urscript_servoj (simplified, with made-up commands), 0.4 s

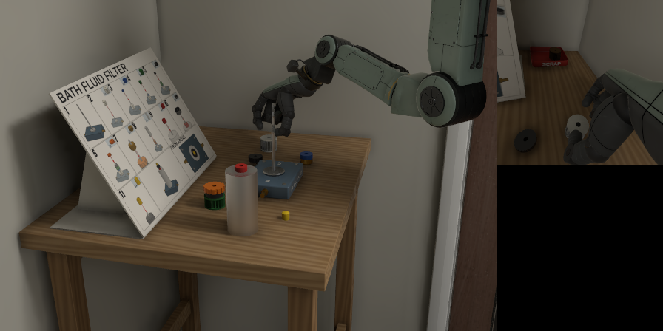R joints 35 -8 109 20 -64 3, 505 -166 43, 20 31 -93, 84 -54 0, 31, tips 22 21 130, 22 91 132, 8 53 90, -13 48 79. Torso joints 770. Base. Camera -31 1149 522, 38 -85 -37, -92 -40 -2
servoj([0.6084, -0.1356, 1.9108, 0.3562, -1.1253, 0.0467])
rq_move(186)
set_thumb([0.022, 0.021, 0.130])
set_index([0.022, 0.091, 0.132])
set_middle([0.008, 0.053, 0.090])
set_ring([-0.013, 0.048, 0.079])
set_torso([0.770])
set_base([0.000, 0.000, 0.0000])

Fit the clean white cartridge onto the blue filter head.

servoj([0.6099, -0.1425, 1.8720, 0.3641, -1.0839, 0.0273])
set_base([0.000, 0.000, 0.0006])
